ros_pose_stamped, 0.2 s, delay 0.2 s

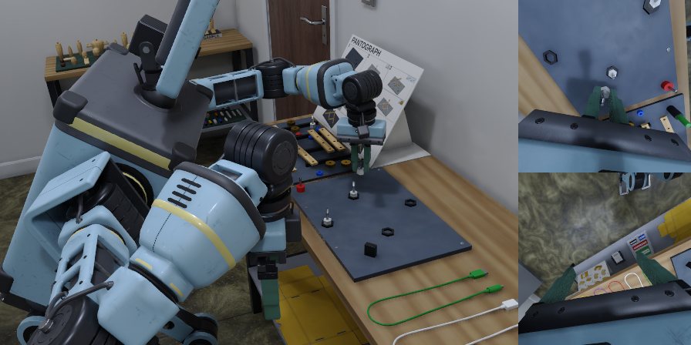R 349 -384 231, 0 -1 -100, 0 100 -1, 110. L 558 215 84, 0 0 -100, -95 31 0, 16. Base. Camera 386 -996 744, -6 88 -48, 100 3 -8
right_pose: {position: {x: 0.3491, y: -0.3836, z: 0.2310}, orientation: {x: 0.000, y: 1.000, z: -0.003, w: 0.001}}
right_gripper: {position: 0.1100}
left_pose: {position: {x: 0.5576, y: 0.2154, z: 0.0844}, orientation: {x: 0.586, y: -0.811, z: 0.000, w: 0.001}}
left_gripper: {position: 0.0160}
base: {forward: 0.0000, left: 0.0000, turn_left: 0.000}

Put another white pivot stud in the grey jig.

right_pose: {position: {x: 0.3491, y: -0.3837, z: 0.2306}, orientation: {x: 0.000, y: 1.000, z: -0.003, w: 0.001}}
left_pose: {position: {x: 0.5783, y: 0.1187, z: 0.0844}, orientation: {x: 0.616, y: -0.788, z: 0.002, w: 0.000}}
left_gripper: {position: 0.0000}
base: {forward: 0.0000, left: 0.0001, turn_left: 0.000}
